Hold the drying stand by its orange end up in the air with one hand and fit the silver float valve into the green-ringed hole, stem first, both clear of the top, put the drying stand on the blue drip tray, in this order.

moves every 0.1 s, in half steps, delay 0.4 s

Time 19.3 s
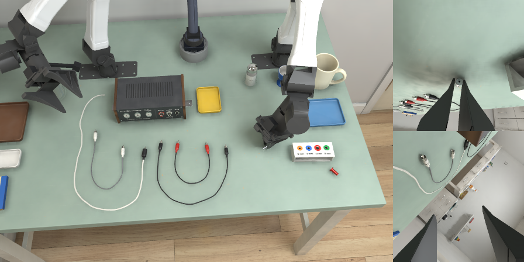C559 R410719399552534422574436522075 L549749382452583473553502415013

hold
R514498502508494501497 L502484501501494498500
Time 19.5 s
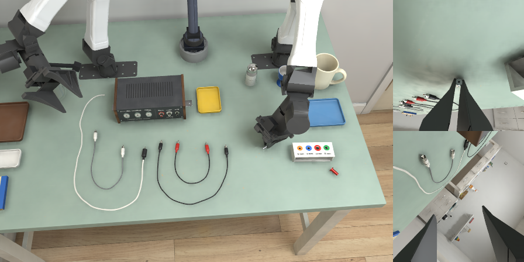C559 R410719399552534422574436522075 L549749382452583473553502415010

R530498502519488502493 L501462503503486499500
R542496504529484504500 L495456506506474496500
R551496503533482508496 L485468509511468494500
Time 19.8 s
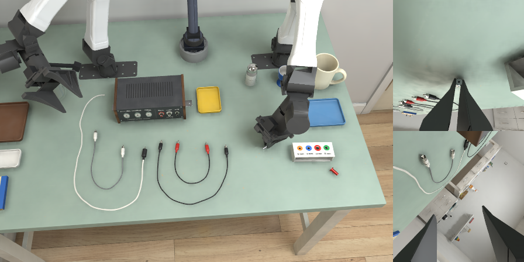C559 R410719399552534422574436522075 L549749382452583472553502415010

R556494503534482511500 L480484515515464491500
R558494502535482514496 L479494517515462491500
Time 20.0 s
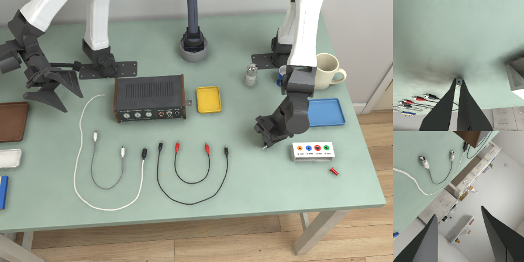C559 R411719399553535423573436522072 L549749382452584472553502415010

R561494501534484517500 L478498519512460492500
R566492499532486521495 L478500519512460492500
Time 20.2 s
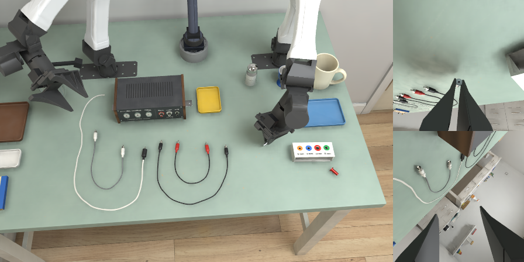C559 R416719399558544431573435520064 L548744383456585470561504421010

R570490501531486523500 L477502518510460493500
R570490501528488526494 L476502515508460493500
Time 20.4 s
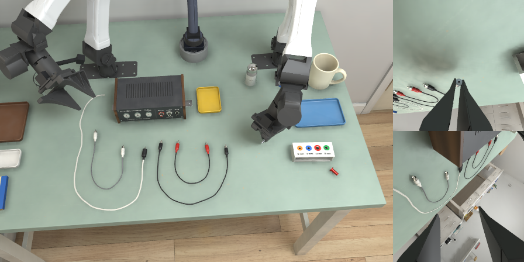C559 R420718400560551438574435518064 L547743384460587470568506427010

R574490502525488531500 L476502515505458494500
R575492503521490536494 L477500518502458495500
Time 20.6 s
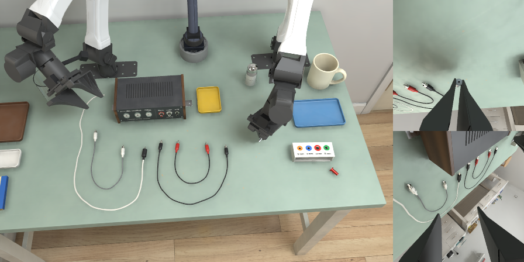C559 R428718400560563451577438515055 L544743386468589468579507439010

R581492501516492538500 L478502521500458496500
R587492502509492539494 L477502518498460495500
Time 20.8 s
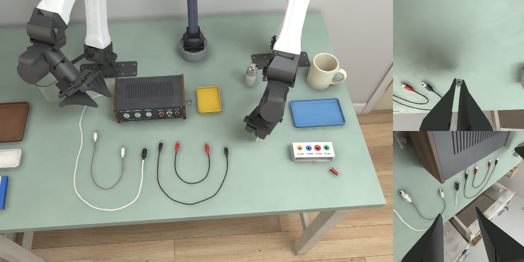C559 R434717400557572460581443514049 L542743387474591468586507450010

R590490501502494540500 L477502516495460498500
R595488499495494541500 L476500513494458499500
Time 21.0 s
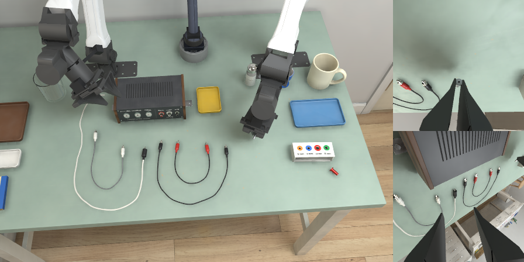C559 R439716400553578466585448513049 L540743388479592466591506459010

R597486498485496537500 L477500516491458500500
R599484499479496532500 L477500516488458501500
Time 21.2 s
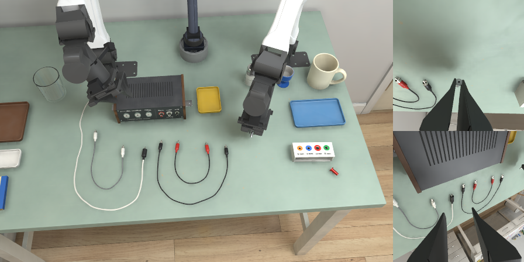C559 R449715401542587473591461514038 L537743391486592464597504474010

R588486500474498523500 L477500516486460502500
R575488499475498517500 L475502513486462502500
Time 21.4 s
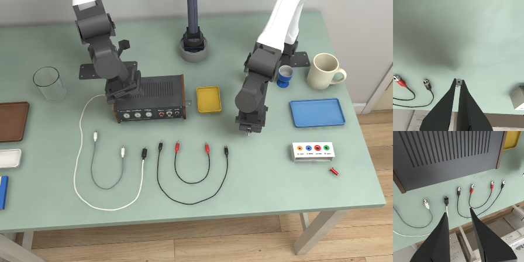C559 R458714401531592474595473517037 L535743392492592461599503487010

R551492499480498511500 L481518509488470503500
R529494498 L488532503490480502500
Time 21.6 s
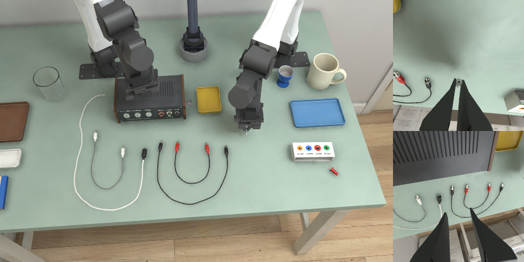C559 R467713400521593469597485520037 L533743394498591458600503500010

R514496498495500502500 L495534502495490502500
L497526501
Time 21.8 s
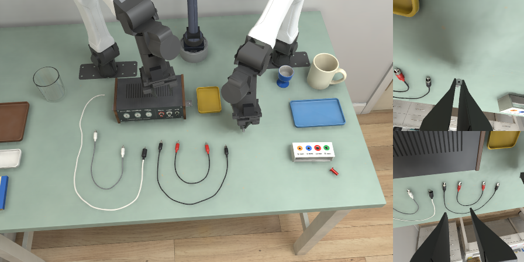C559 R475711401514591461597494522037 L531744395503589454599504513010

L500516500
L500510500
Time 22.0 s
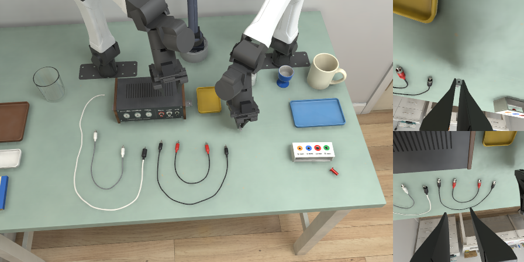C559 R479711401512589456597498523037 L529745396506587451598505521010

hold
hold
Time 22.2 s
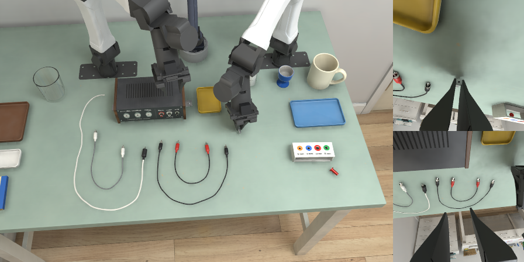C559 R480710401512589455597499523037 L528748396507587451597506524010

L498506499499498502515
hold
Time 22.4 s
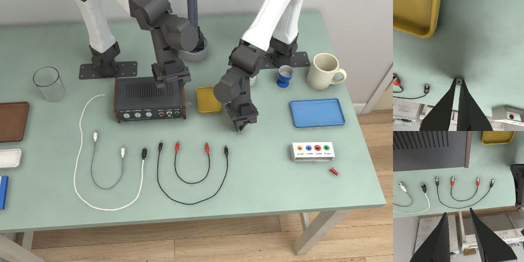C559 R480710400512589455597499523037 L529749397507587451597506524010

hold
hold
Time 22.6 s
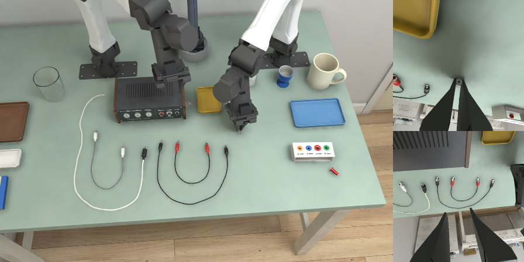C559 R480710400512589455597499523037 L529750397508586450597505524010

L505502504
L506492507
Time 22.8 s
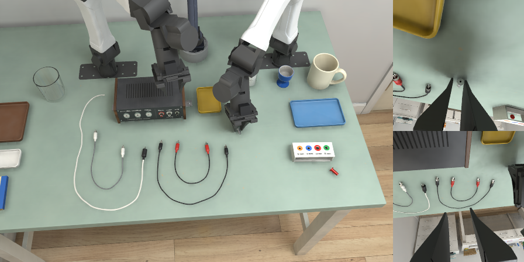C559 R480710400512589455597499523037 L528749396507586450597507524018

L506468511
L503434512
L509424504502490501507
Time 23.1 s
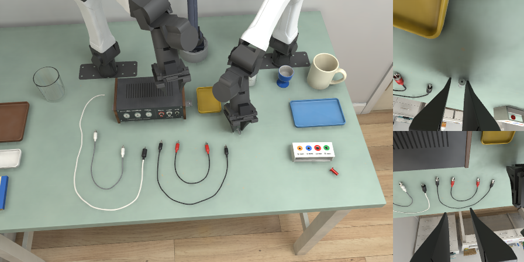C559 R480710400512589455597499523037 L528749396506586449597507524025

L522440495505476502500
L534466487507466503508
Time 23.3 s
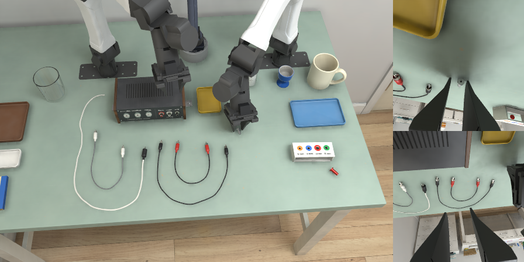C559 R480710400512589455597499523037 L528749397507586450597507524025

L542484479507460503500
L544496476507458503507
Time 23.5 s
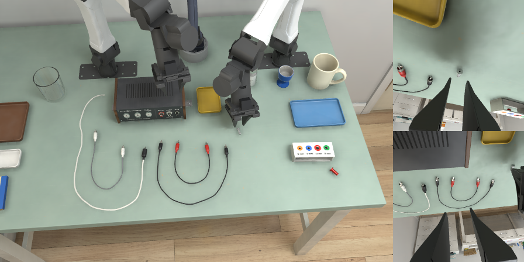C559 R480710400512589455597499523037 L528742398507586450597506525027

L545500474505458502500
L545500474505456502507
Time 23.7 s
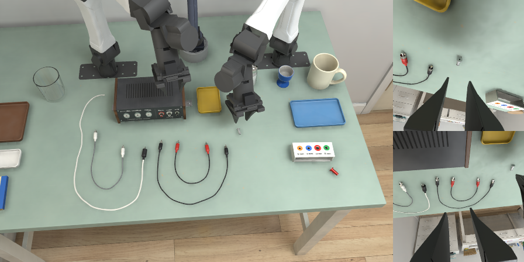C559 R480710400512589455597499523037 L530737397510587453594507533039

L543500473505456502500
L542500475505456502507
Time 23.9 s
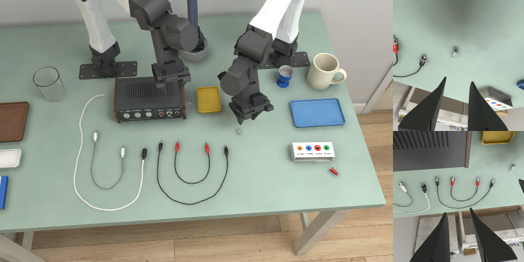C559 R480710400512589455597499523037 L534736395515589456589507545046

L541500477505458502500
R512508499 L541500477504458502507
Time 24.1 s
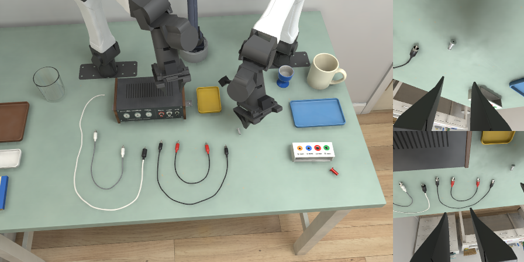C559 R480710400512589455597499523037 L538736392519590460582507556053

R534522498 L542502475504458502500
R561536497498502499496 L543502473504456500507
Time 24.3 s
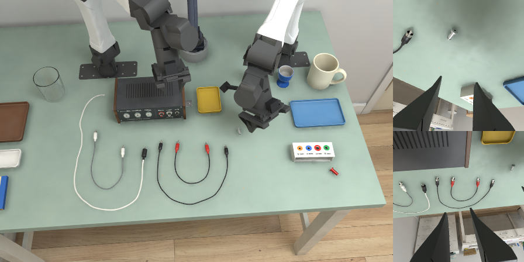C559 R480710400512589455597499523037 L542736390524591465573507568060

R580546499 L542502475504456500500
R589554498500502500497 L542500475504456500500
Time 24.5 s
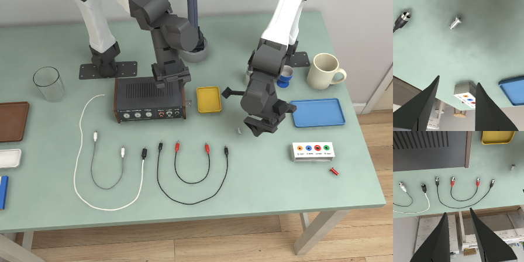C559 R481710401512589455597499523037 L546736388527591470564507577067

R591556497 L543500478503458499500
R596558497 L544502476503458499500
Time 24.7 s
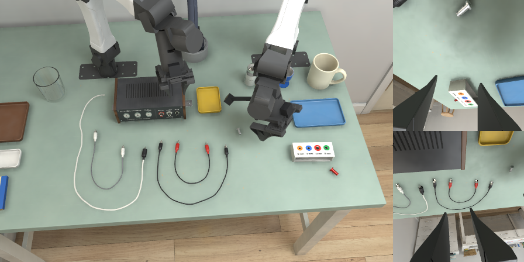C559 R483712401512589455597499523037 L549736386530592473555506583068

R596560495 L542502475503458499500
R595560494498500499497 L537502475503458499500
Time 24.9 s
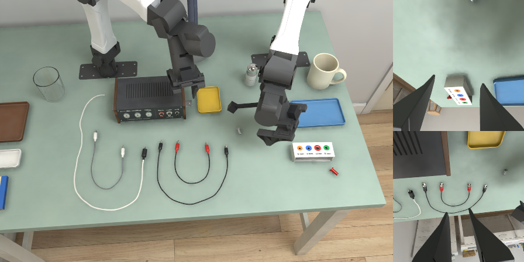C559 R492717401512589455597499523031 L554736383533592480540505591075

R595560494 L534500478503462499500
R588554496 L527500484501472498500
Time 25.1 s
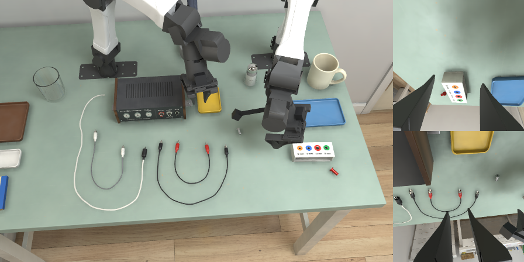C559 R498721401511589455597499523030 L556736381535592484531504595075

R580550497 L518500489501482498500
R563538497 L511500494501490498500
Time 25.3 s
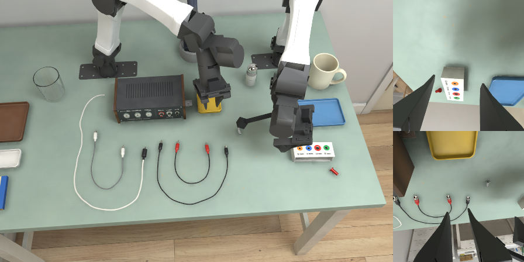C559 R507727401511589455597499523030 L560736379537592490518504598075

R540526498
R520514500 L503500499
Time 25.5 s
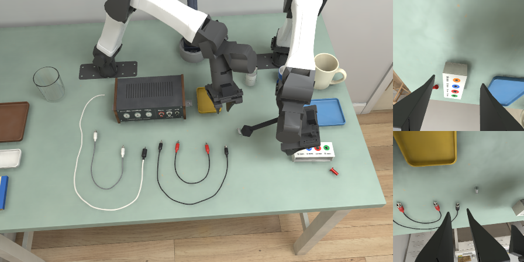C559 R516732401512589455597499523027 L563736377538592495505503600075

R506508501 L503500499
hold
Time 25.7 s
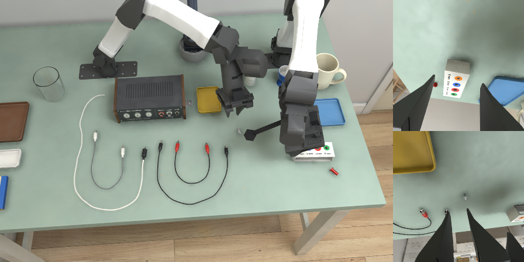C559 R525738400512589455597499523027 L566736376539592498498503600075

hold
R499520487496498500500 L513520501501498498500
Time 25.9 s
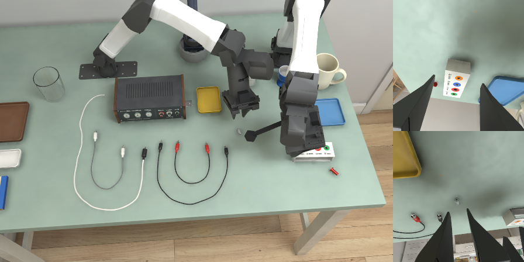C559 R528739400512589455597498523027 L566736376539592499498503600075

R500538476493496501500 L522540501
R500542476493494501500 L527552499502498496500
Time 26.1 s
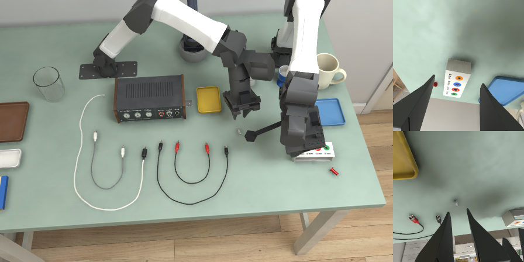C559 R529740401512589455597498523027 L566736375539592499498503600075

R499536478 L523550497
R500528485497496501500 L521542498
R500524491 L515532500
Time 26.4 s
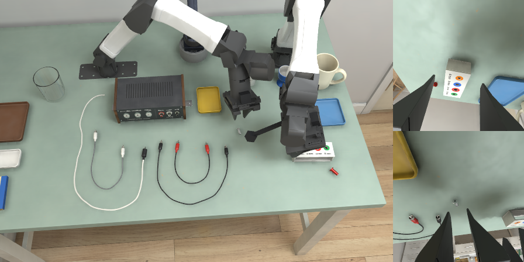C559 R529741400512588455597498523027 L566737375539592499497503600075

R500518496 L509520500
R499514497
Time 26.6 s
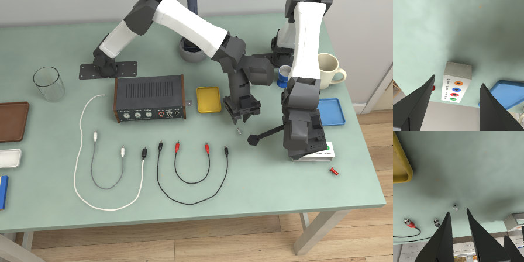C559 R529744398513587453597499525027 L568741375539592499496502600075

hold
hold
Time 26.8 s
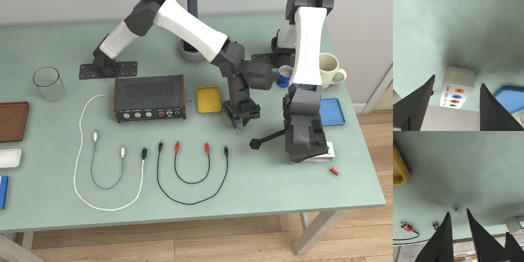C559 R529747396513587453597499526027 L570745375540592500496502600075

R499506497500500500492 L504502500501500498492
hold
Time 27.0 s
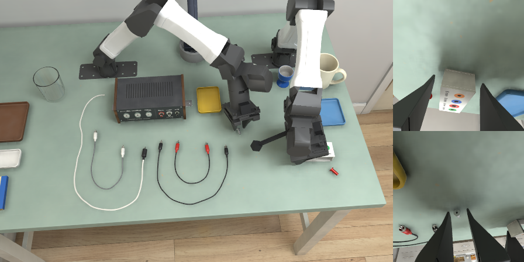C559 R529749396514587452596500527027 L571748375540592500496502600075

L503502499501500498492
R504506500501500498492 L503502499500500500492
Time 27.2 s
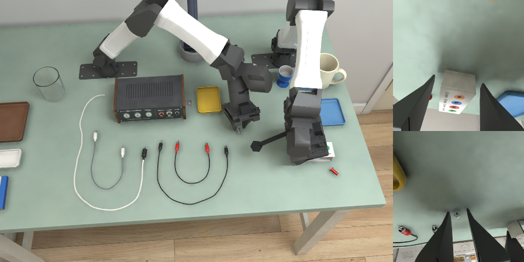C559 R529750396514587452596500527027 L571748375540592500496502600075

L503500499500500500492
R504506500501500498495 L500500500500500500492
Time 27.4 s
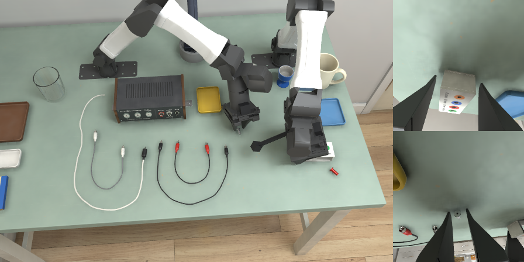C559 R528750396513587452596501527020 L571748375540592500496502600067

L500500500500500500492
L502500501500500500492
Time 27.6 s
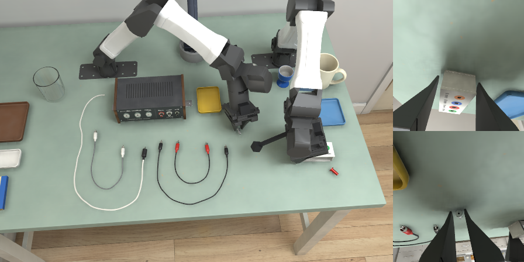C559 R528750396513587452596501527020 L571748375540592500496502600062

hold
R504506500501500498496 L500502500500502500492
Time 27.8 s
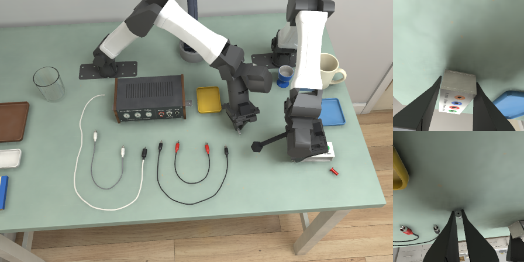C559 R528750396513587452596500527010 L572748375540592500496502600051

hold
R502506501 L500500500500500500492
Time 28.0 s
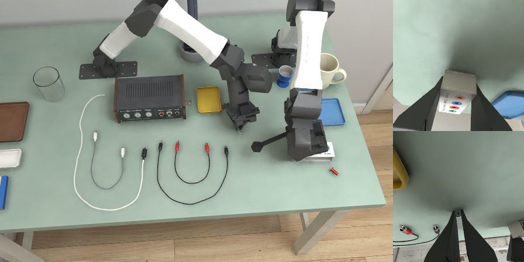C559 R528750396513587452596501527010 L572748375540592500495502600048

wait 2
R501480503
R497454503505502498500
R482442501516510494500
R466448498527516493500 L500496500
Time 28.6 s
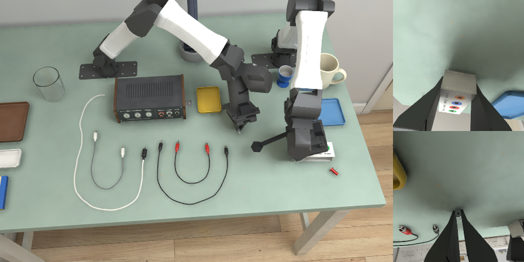C559 R529750396513587452596500527010 L572748375540592500496502600047

R453456497535520490500 L500476500
R450460499536522488500 L499450506500502500500
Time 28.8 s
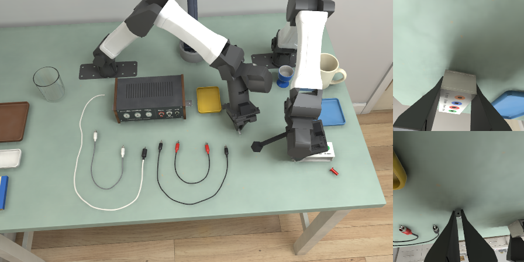C559 R529749396513587452596500527010 L572748375540592500496502600047

R453460501534524487500 L494434532498508499500
R456462500534524487500 L491432564498514499500
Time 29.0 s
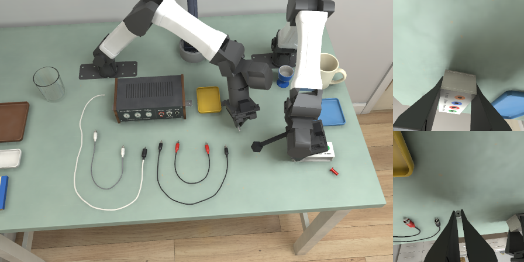C559 R528745396513587453597499526010 L572748375540592500496502600047

R456464500535524485500 L488438591498518499500
R458464501533524484500 L484444603499520497500
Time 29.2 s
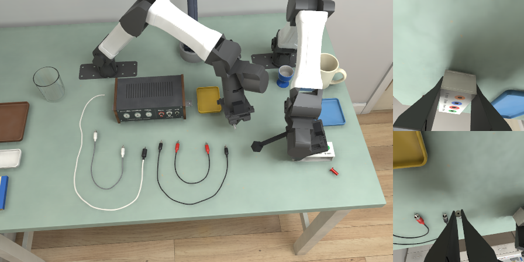C559 R523740395513592464598494518010 L572747375540592500496502600047

R465464500533526484500 L480448607499522497500
R473466501533526486500 L477450606497524497500
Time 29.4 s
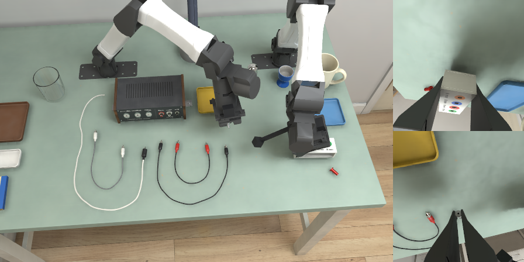C559 R519736395514595473599488510010 L571741377540592499497502600047

R482468501533526486500 L467456602496528498500
R488468501533526484500 L457464595496534498500
